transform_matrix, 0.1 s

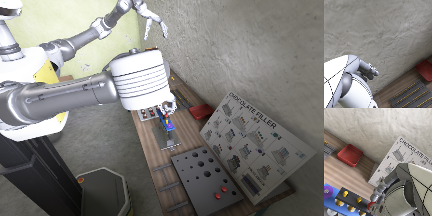R 578 -112 207, 0 0 -100, 99 -13 0, 4, tips 17 40 134, 25 61 136, 7 61 136, -11 43 71. L 656 251 472, 0 0 -100, -100 0 0, 104, tips 9 10 133, 25 -112 135, 6 -113 135, -11 -113 131. Base. Camera 371 -698 697, 24 76 -60, 94 -33 -4
right matrix: 0.126 0.992 0.002 0.578 0.992 -0.126 -0.001 -0.112 -0.001 0.002 -1.000 0.207; gripper: 0.004; thumb: 0.017 0.040 0.134; index: 0.025 0.061 0.136; middle: 0.007 0.061 0.136; ring: -0.011 0.043 0.071
left matrix: 0.001 -1.000 -0.003 0.656 -1.000 -0.001 0.000 0.251 0.000 0.003 -1.000 0.472; gripper: 0.104; thumb: 0.009 0.010 0.133; index: 0.025 -0.112 0.135; middle: 0.006 -0.113 0.135; ring: -0.011 -0.113 0.131
base: 0.000 0.000 0.000

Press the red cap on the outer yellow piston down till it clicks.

right matrix: 0.126 0.992 0.002 0.578 0.992 -0.126 -0.001 -0.113 -0.001 0.002 -1.000 0.201
left matrix: 0.000 -1.000 -0.003 0.656 -1.000 0.000 0.000 0.251 0.000 0.003 -1.000 0.472
